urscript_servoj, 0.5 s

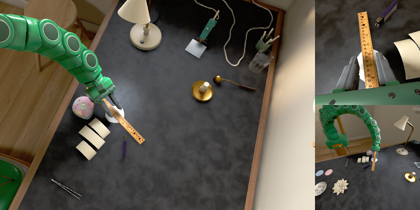R joints -30 19 -28 18 -23 18 -59, 584 468 33, 65 -34 -68, -46 -89 -1, 34. Camera 738 135 1009, -1 39 -92, 95 30 12
servoj([-0.5226, 0.3301, -0.4818, 0.3123, -0.4021, 0.3181, -1.0331])
rq_move(162)

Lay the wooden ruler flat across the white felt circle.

servoj([-0.6281, 0.2814, -0.4285, 0.3274, -0.3256, 0.3352, -1.1605])
rq_move(4)
